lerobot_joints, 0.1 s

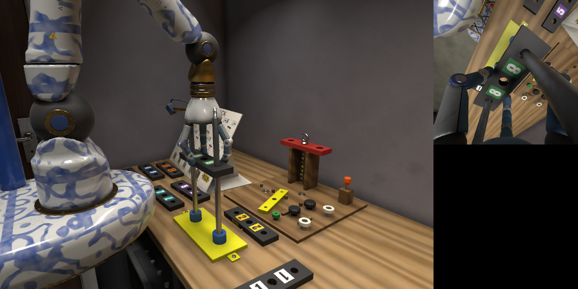R joints 13 2 2 135 0 45 -13, 341 -52 211, -3 1 -100, 100 4 -3, 77, tips 0 -32 148, 49 32 150, -41 27 147. Torso joints 578. Base. Camera 21 -615 431, 52 81 -28, 84 -54 -3
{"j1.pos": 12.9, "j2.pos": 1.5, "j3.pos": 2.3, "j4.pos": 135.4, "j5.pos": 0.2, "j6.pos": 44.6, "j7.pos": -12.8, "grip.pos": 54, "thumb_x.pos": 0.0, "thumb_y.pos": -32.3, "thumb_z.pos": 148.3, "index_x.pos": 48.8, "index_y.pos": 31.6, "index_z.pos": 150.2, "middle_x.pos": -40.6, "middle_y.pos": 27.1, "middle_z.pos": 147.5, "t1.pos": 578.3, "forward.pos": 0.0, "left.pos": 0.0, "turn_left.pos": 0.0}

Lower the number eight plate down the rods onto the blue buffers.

{"j1.pos": 12.7, "j2.pos": 9.0, "j3.pos": 2.1, "j4.pos": 139.1, "j5.pos": -0.2, "j6.pos": 33.3, "j7.pos": -12.4, "grip.pos": 44, "thumb_x.pos": 1.0, "thumb_y.pos": 0.9, "thumb_z.pos": 133.2, "index_x.pos": 42.6, "index_y.pos": 5.5, "index_z.pos": 148.4, "middle_x.pos": -39.8, "middle_y.pos": 2.5, "middle_z.pos": 144.1, "t1.pos": 578.6, "forward.pos": 0.0, "left.pos": 0.0, "turn_left.pos": 0.0}
